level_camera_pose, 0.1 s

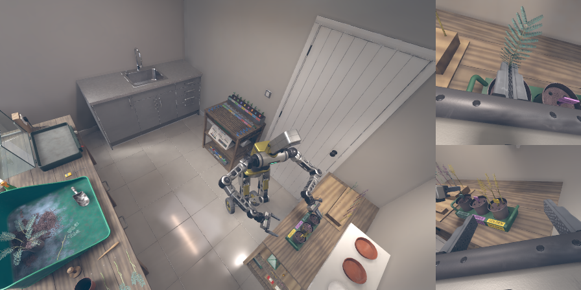R 567 1288 448, 91 26 -33, -35 0 -94, 110. L 990 1375 575, 58 44 -69, -77 0 -64, 3. Base. Camera 1475, 8 73 68, 99 -11 0
R642822362591526467465500406110 L747844394558544431423500436003 B500500500

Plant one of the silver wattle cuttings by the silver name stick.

L747847394558544431423500436006
